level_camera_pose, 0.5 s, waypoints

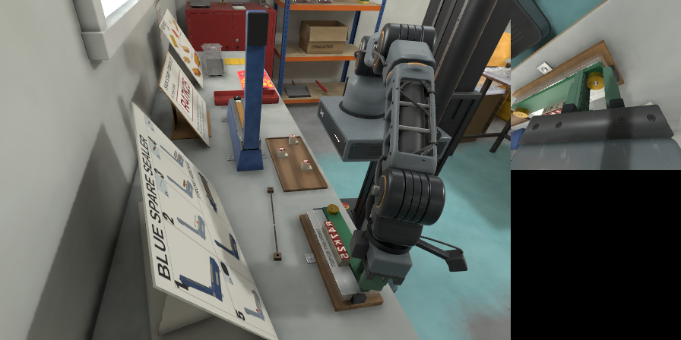R 220 452 293, 0 100 -1, -17 -1 -99, 23. Base. Camera 511, 2 61 79, 100 -3 0
R555613323500600499483499401023 B500500500

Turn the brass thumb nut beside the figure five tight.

R555612323500600499483499401038
